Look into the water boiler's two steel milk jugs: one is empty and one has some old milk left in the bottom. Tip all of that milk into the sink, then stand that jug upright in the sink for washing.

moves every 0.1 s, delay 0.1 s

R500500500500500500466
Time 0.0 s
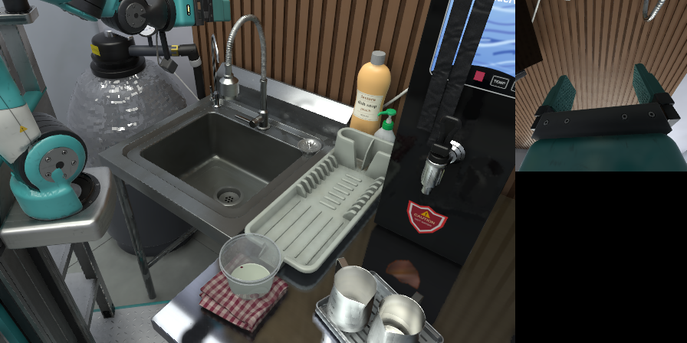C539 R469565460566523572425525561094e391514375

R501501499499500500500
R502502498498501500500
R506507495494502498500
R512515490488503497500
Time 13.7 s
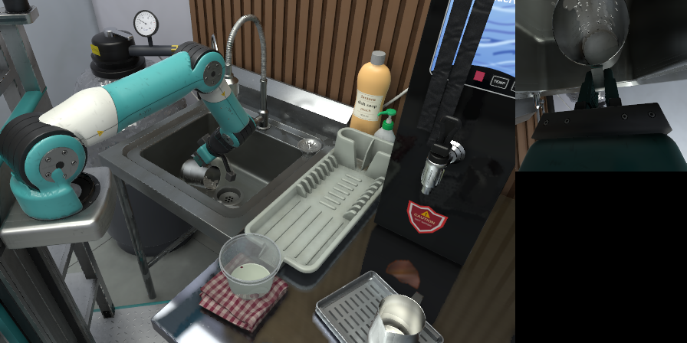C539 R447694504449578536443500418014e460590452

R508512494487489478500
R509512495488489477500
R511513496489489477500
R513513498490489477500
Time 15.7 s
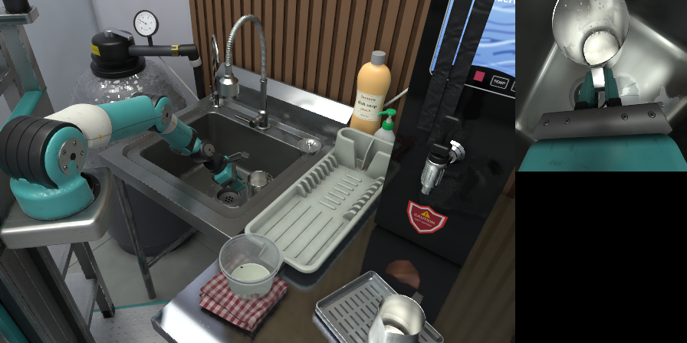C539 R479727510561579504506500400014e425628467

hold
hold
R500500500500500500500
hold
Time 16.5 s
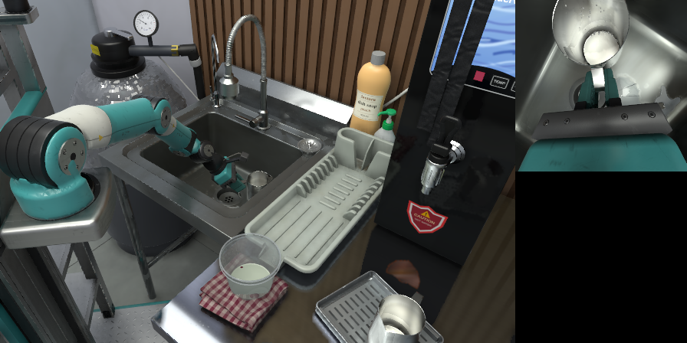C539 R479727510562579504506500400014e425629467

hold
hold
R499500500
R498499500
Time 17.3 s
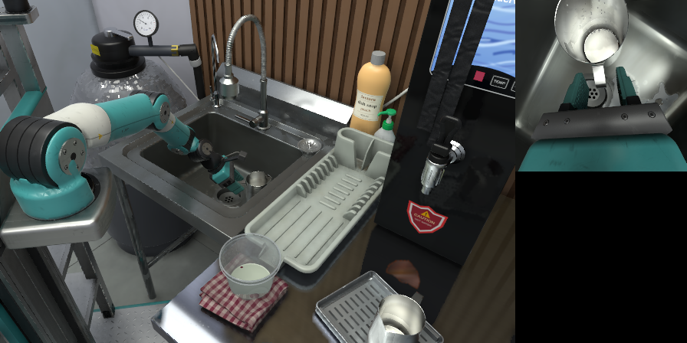C539 R477725509561579504506500400046e424625468

R485458499
R486449500
R489447499
R489444499
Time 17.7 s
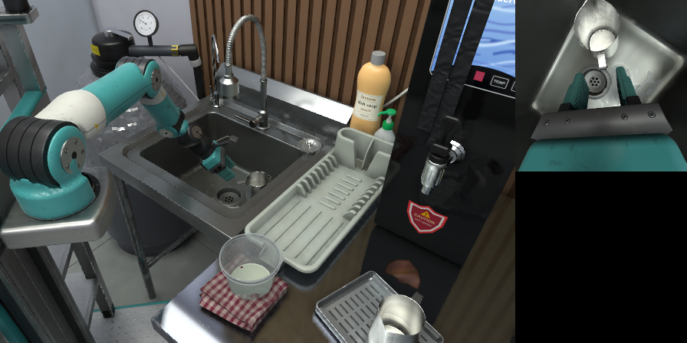C539 R469705509561579504506500400046e420598473

R490447499
R491450500
R493461500
R495474500
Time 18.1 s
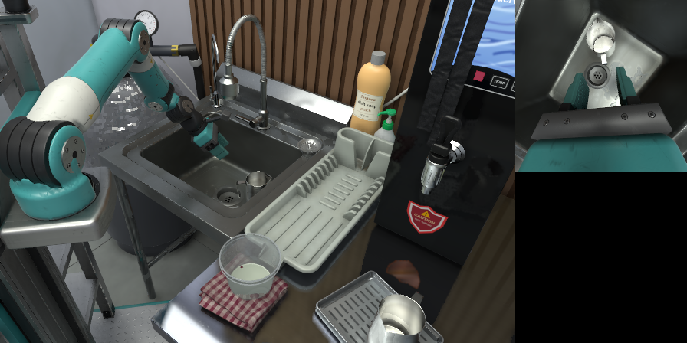C539 R465684509561579504506500400046e417578471

R498489500
R500497500
hold
hold
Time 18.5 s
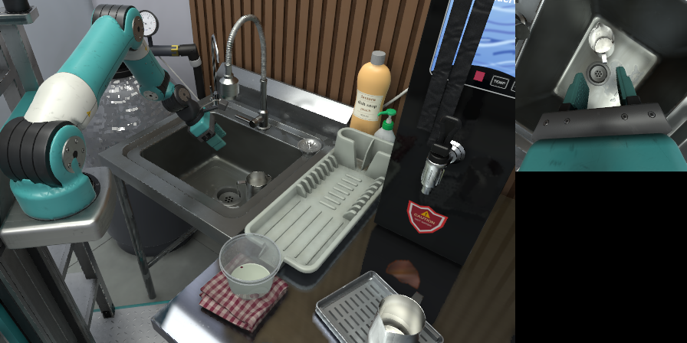C539 R464679509561579504506500400046e416576470

hold
hold
hold
hold
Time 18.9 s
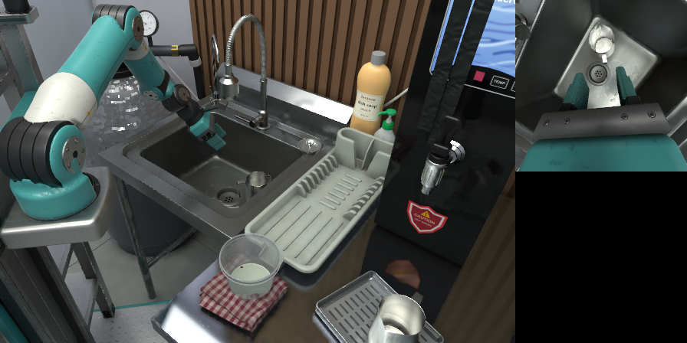C539 R465679509561579504506500400046e416576470

hold
hold
hold
hold
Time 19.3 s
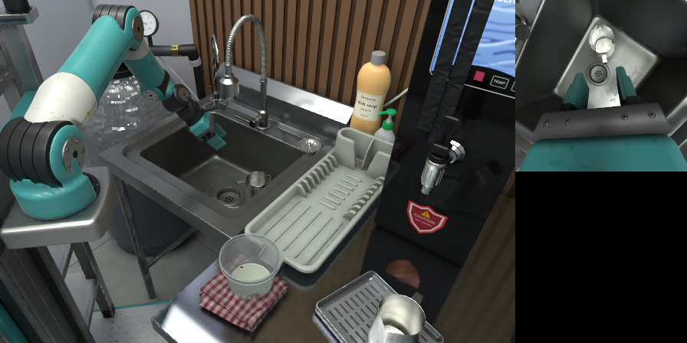C539 R465679509561579504506500400046e416576470

hold
hold
hold
hold
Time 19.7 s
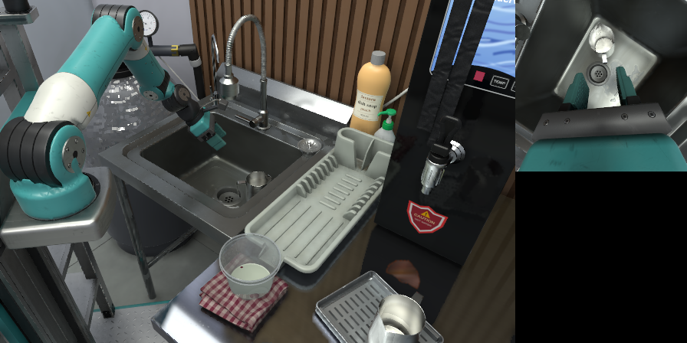C539 R465679509561579504506500400046e416576470

hold
hold
hold
hold
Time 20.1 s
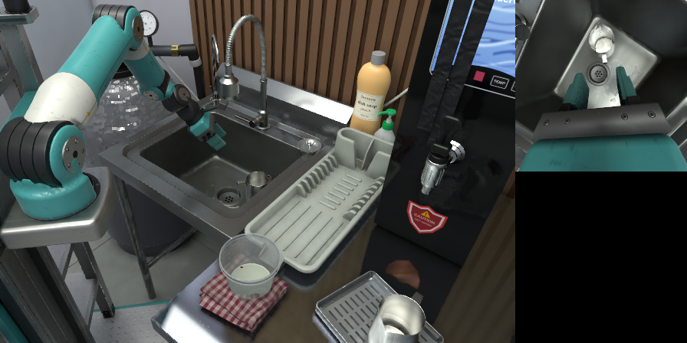C539 R465679509561579504506500400046e416576470

done
